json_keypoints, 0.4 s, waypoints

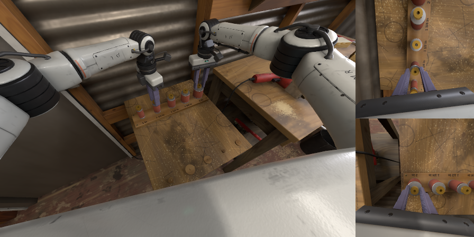R 629 -240 849, 0 0 -100, -12 99 0, 35. L 564 10 850, 0 0 -100, -90 -44 0, 34. Base. Head -12 55. Camera 141 -15 1279, 56 -12 -82, -21 -98 0
{"right": {"points": [629.7, -239.3, 968.6, 632.4, -266.6, 848.7, 626.1, -212.5, 848.6]}, "left": {"points": [563.9, 10.0, 970.5, 539.7, -1.6, 850.4, 588.2, 22.2, 850.5]}, "base": [0.0, 0.0, 0.000], "head": [-0.209, 0.958]}

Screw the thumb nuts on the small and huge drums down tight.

{"right": {"points": [629.9, -239.4, 968.8, 631.4, -256.2, 848.8, 627.6, -222.9, 848.8]}, "left": {"points": [563.7, 9.5, 970.4, 548.0, 2.4, 850.4, 578.6, 17.3, 850.3]}, "head": [-0.211, 0.958]}
